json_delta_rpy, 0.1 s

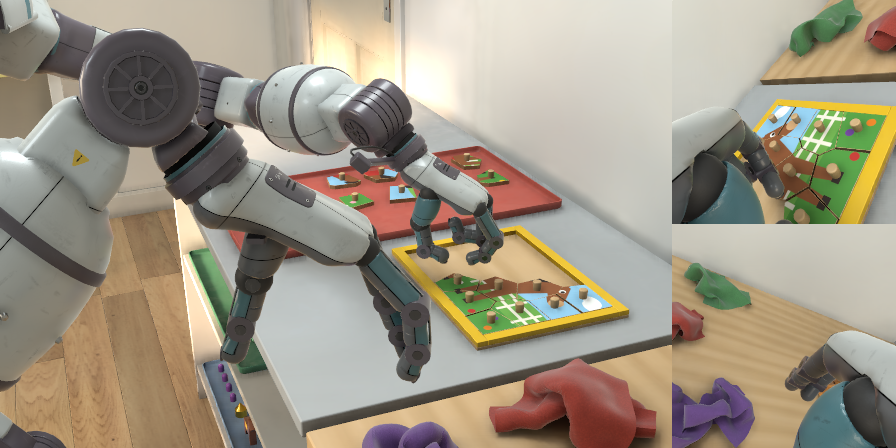R 682 -398 263, 0 0 -100, 100 0 0, 119, tips 21 -14 152, 30 130 154, 6 130 155. L 797 201 43, 6 -1 -100, -98 18 -6, 12, tips 24 -35 133, 26 -80 135, 9 -54 87. Base. Camera 787 -1025 654, -13 90 -41, 99 12 -4

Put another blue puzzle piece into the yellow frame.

{"left": {"position": {"x": -1.3, "y": 14.8, "z": 1.8}, "rotation": {"roll": -0.4, "pitch": 0.3, "yaw": 4.2}, "grip": 0.08, "middle": {"middle_x": 0.0, "middle_y": 0.7, "middle_z": 1.1}}}
